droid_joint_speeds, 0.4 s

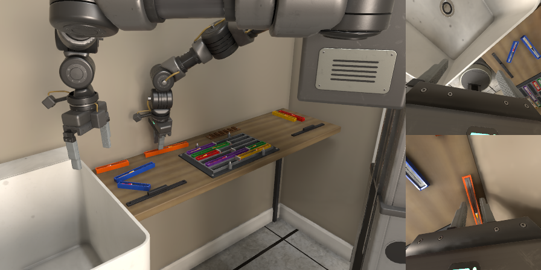R joints 69 11 -112 39 -53 -10 -105, 661 -270 42, 22 -19 -96, 73 -62 29, 30. L joints 92 15 -112 71 -70 9 147, 608 177 225, 0 0 -100, 0 -100 0, 110. Torso joints 845. Base. Camera 99 782 597, 31 -86 -41, -94 -33 -2

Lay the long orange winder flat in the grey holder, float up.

[-0.11, -0.17, -0.08, -0.41, 0.10, 0.16, -0.15, 0.73, 0.00, 0.00, 0.00, 0.01, 0.00, 0.00, 0.00, 0.00, 0.000, 0.000, 0.000, 0.000]
